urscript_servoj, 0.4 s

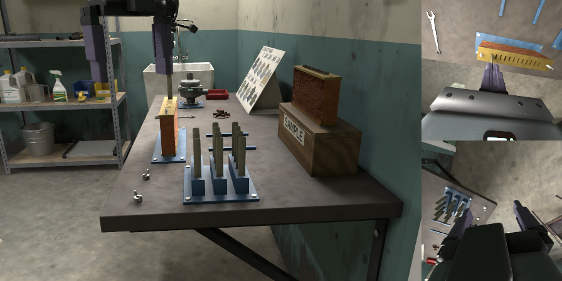R joints 16 -8 -32 86 7 -104 25, 463 2 315, 0 0 -100, 0 -100 0, 94. L joints -1 91 -102 124 15 -32 -48, -17 413 233, 0 0 -100, 77 -64 0, 2. Torso joints 759. Base. Camera 903 -254 374, -69 64 -33, 68 73 -2
servoj([0.2774, -0.1380, -0.5523, 1.5020, 0.1298, -1.8116, 0.4407]) # right
rq_move(0) # right
servoj([-0.0162, 1.5821, -1.7799, 2.1658, 0.2666, -0.5642, -0.8400]) # left
rq_move(249) # left
set_torso([0.759])
set_base([0.000, 0.000, 0.0000])

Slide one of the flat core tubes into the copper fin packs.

servoj([0.0217, 1.4158, -1.7957, 1.9738, 0.2337, -0.5469, -0.7811]) # left
rq_move(244) # left
set_base([0.000, 0.000, 0.0002])
